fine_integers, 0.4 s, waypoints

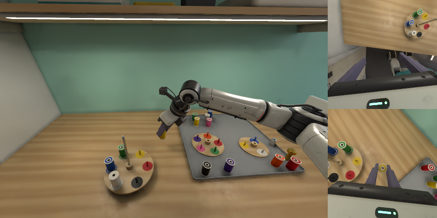R 574 -174 97, 42 22 -88, 48 -88 1, 29. L 370 269 297, 0 0 -100, 0 -100 0, 128. Base. Head -20 30. Camera 155 -31 473, 81 -29 -50, -34 -94 0
57395,-17360,9668,-28507,-7266,-7142,2899,36998,26933,29683,31412,19,-10,12800,0,0,0,-3460,5231

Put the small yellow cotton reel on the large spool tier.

53466,-9041,10849,-27586,-9211,-6955,2335,36990,26936,29681,31408,19,-2,12800,-1,2,3,-3441,5245
